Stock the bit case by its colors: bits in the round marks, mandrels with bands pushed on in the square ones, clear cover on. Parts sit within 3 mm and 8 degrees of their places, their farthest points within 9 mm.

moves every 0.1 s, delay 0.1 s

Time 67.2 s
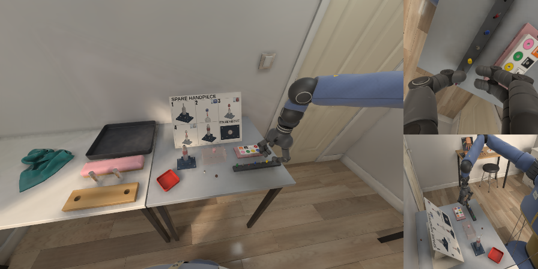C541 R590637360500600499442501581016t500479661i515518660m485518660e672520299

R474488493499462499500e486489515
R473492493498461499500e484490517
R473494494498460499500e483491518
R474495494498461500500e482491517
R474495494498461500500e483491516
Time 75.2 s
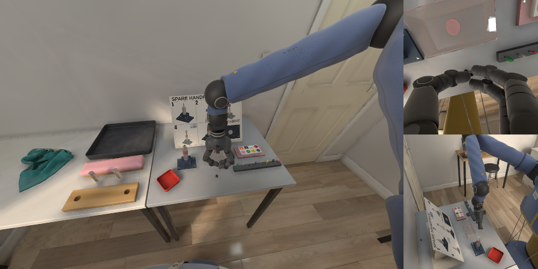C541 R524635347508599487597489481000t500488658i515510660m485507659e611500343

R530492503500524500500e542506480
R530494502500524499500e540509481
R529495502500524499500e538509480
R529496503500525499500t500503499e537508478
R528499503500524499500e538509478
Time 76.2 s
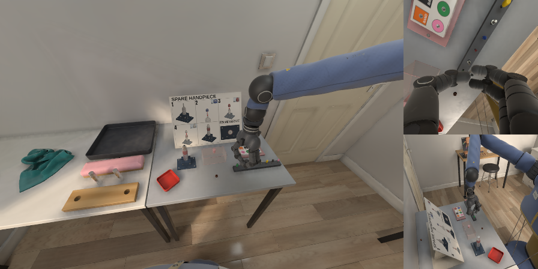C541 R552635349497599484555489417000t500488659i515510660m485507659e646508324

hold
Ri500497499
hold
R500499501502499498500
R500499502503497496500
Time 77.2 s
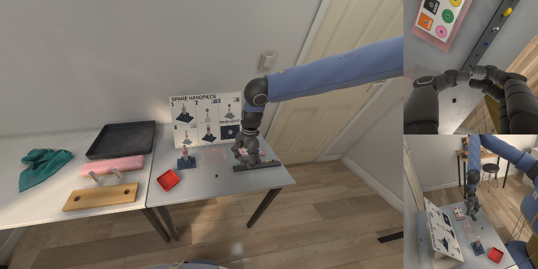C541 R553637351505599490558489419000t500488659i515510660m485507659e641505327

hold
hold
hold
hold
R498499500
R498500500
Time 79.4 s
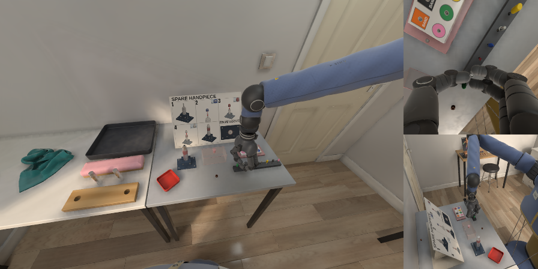C541 R553642351505599491559489420000t500487658i515510660m485508659e640509330

Rt500494500i500507500m500508501
Rt500496500
Rm500505501
hold
hold
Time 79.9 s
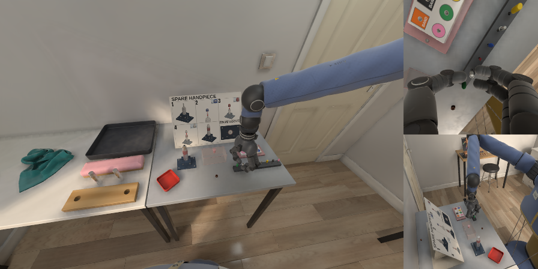C541 R553642351505599491559489420014t500481658i515518660m485517660e640509329

hold
R499498499
R499494499
R499489499
R501487498502500500500
R503489496503500501500e512494488
R506493494504500503500e520498483
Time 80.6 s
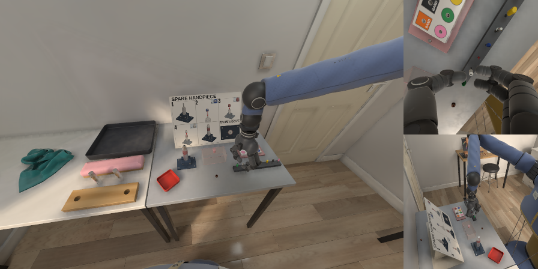C541 R553639351505600492559490420015t500480658i515518660m485518660e641507328

R509497493505500504500
R507501493505500503500
R504503495503500502500
R501503498
R500503499
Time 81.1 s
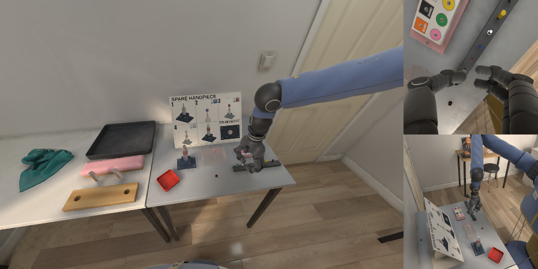C541 R556638349500600499559499419015t500480658i515518660m485518660e649508321

R499502499
R499503499
R499504499
R500504499t500499502
Rt500498503
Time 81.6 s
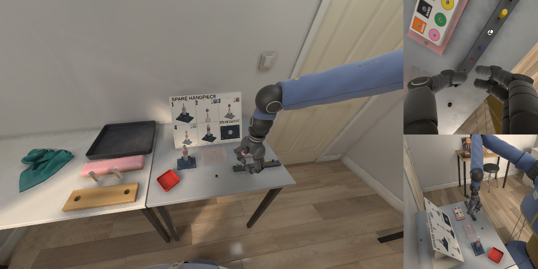C541 R557639349500600500559500419014t500482656i515518660m485518660e650509321

Rt500497504
R499502498
Rt500496505
Rt500496505
R499501499t500496505
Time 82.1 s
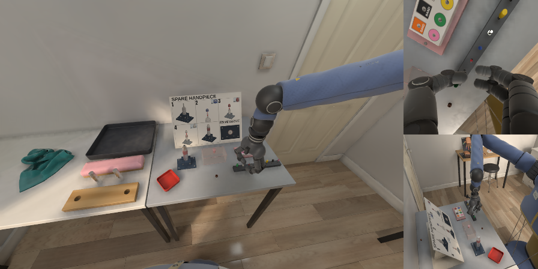C541 R557639349500600500559500419013t500482657i515518660m485518660e651509321

R499494503500499499500t500496505
R499484509500498499500t500496505
R499473522500496500500
R498466535500494500500t500501498e494481496
R498464542500493500500t500502497e490479498
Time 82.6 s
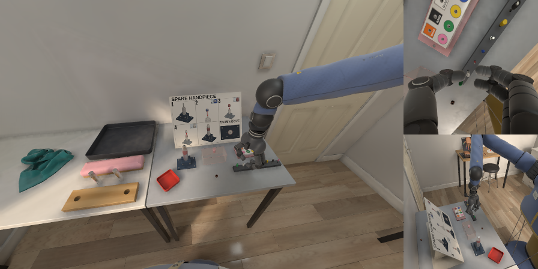C541 R557634353500600500561500421018t500478662i515518660m485518660e650506319

R498464545500492500500t500502497e487481501
R499464546500492500500
R499464545500492499500t500501499
R499464545501493499500
R498464545501493500500e480483506
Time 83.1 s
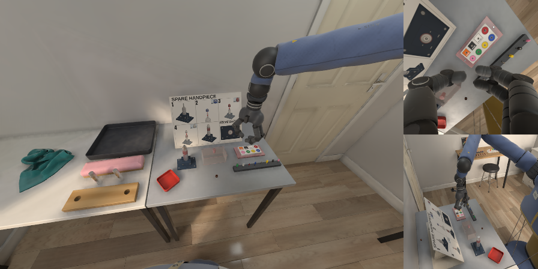C541 R557615377500600499572499430015t500480659i515518660m485518660e643496320

R499465545501492500500e477483507
R498465546501492500500e475484509
R498465546501492499500
R499465546501492499500e469484510
R498465545501492500500e461474507
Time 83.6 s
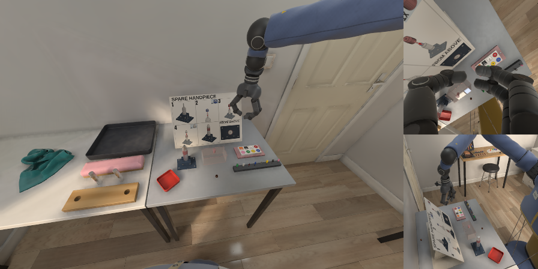C541 R558598401500600499581500441015t500480659i515518660m485518660e630486324

R498465545501492500500e458474507
R499463545501492499500e458482511
R499466545501493499500e458491514
R499468544501493500500e457493515
R499470539501493500500e458496515
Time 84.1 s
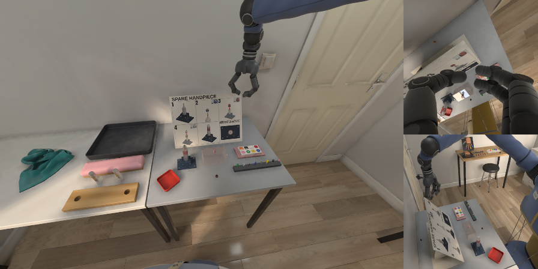C541 R558580425500600499588500453015t500480659i515518660m485518660e609475329

R499474532501494499500
R498481524501496499500
R498489513
R499495504
hold
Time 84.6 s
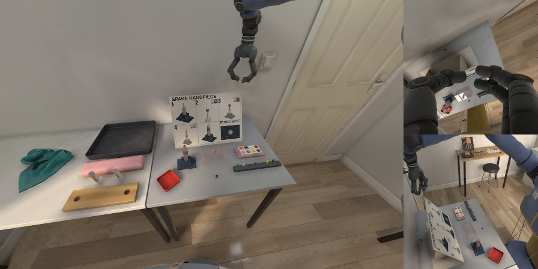C541 R558569441500600499592500461015t500480659i515518660m485518660e592473334

hold
hold
hold
R498499498
R498499498
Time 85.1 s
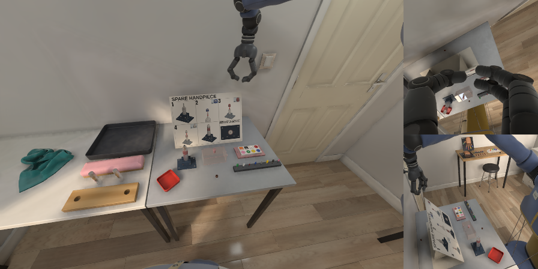C541 R558568441500600500592500461015t500480659i515518660m485518660e592473334

hold
hold
R505502498500511500500
R512506497501523500500
R518510496501530501500e518508500
R519512495500532501500e517508499
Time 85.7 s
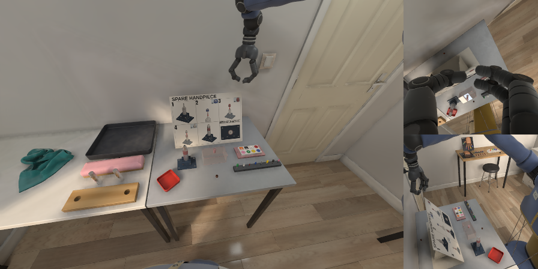C541 R561570440500600500585500447015t500480659i515518660m485518660e596475334

R517514496500532501500
R517518498500532500500
R518523500500532500500
R518527501501532500500
R519532503501532501500
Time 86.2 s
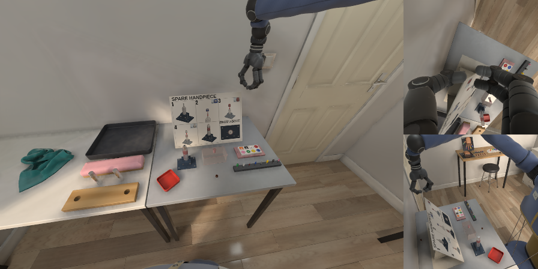C541 R571579440499600500542501409015t500480659i515518660m485518660e607481334

R519536505500532501500
R518541507500531500500
R516545509500531500500e512535513
R513543511501532500500e509535513
R510539512501532500500e505534513
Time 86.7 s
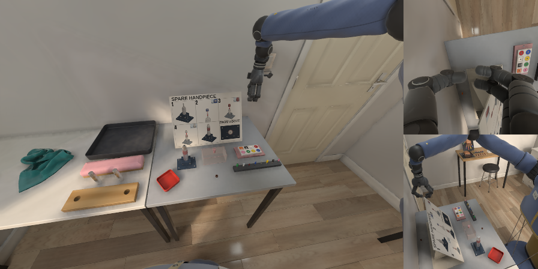C541 R581600443498600501486501401015t500480659i515518660m485518660e618497338

R504533513501532500500
R499527514501532501500
R494522514501531501500
R491519514501531500500e483517514
R487517515501532500500e478514515
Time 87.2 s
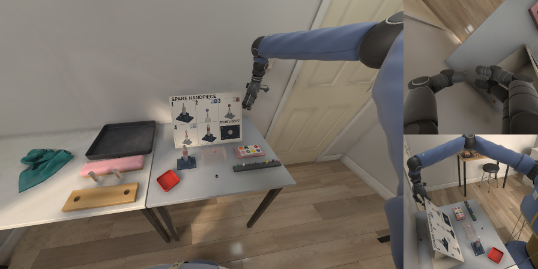C541 R583617450498600503433501426015t500480659i515518660m485518660e618513345

R483516515501531500500e477519516
R480519512501526500500
R477520509501519500500
R475517503501510500500
R473513499502503500500
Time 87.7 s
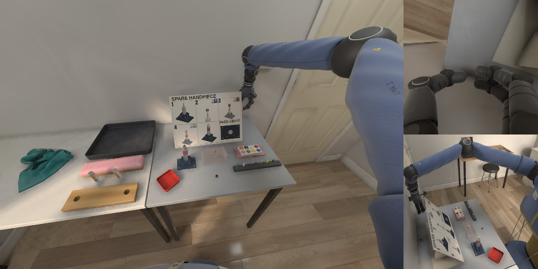C541 R575628458500600504406501466015t500481659i515518660m485518660e608521352

R473508497
R471505497502498501500
R470502497502497501500
R470501496502496500500
R470499495501495500500e484500506
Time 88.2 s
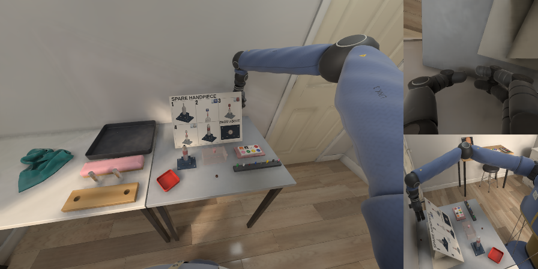C541 R561633458499600506406501467015t500481659i515518660m485518660e605524354

R471498495500495500500
R470498496500494500500
R470499496500493499500
R471499496499493499500
R470498497499495500500
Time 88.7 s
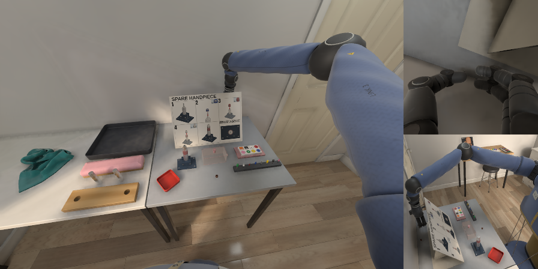C541 R545633456499600507409502458015t500481659i515518660m485518660e597523356

R471498498499497500500
R470498498499500500500
R470499497500505500500
R470501496501510501500e482506505
R473506496502514501500
